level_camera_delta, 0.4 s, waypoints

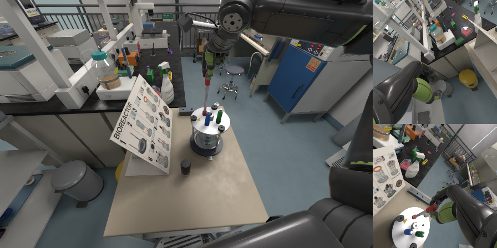R 77 222 452, 0 100 3, -8 -3 100, 10, tips 15 35 124, 24 60 125, 6 62 125, -10 43 56, -22 42 51. L -476 157 208, -1 100 0, 25 0 -97, 32, tips 15 -23 124, 21 -71 125, 4 -70 125, -12 -71 121, -27 -72 109. Base. Head -15 46. Camera 582, 0 72 69, 100 0 0

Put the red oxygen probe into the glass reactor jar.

R500508500499500500490t503515495i498493498m500491496r500500500l501500501 L500500500500500500501t501500500l500500500 B500500501 E501500
